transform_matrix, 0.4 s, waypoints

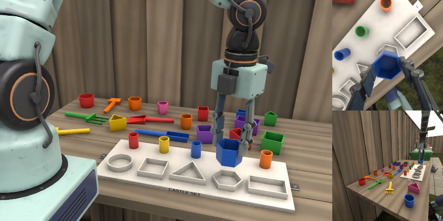R 281 -342 883, 1 1 -100, -50 -87 -1, 53. Base. Camera -315 -345 1202, 89 23 -39, 26 -97 1
matrix: 0.867 -0.498 0.006 0.281 -0.498 -0.867 0.006 -0.342 0.003 -0.008 -1.000 0.883; gripper: 0.053
base: 0.000 0.000 0.000

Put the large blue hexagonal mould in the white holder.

matrix: 0.863 -0.504 0.008 0.280 -0.504 -0.864 0.004 -0.342 0.005 -0.007 -1.000 0.865; gripper: 0.050
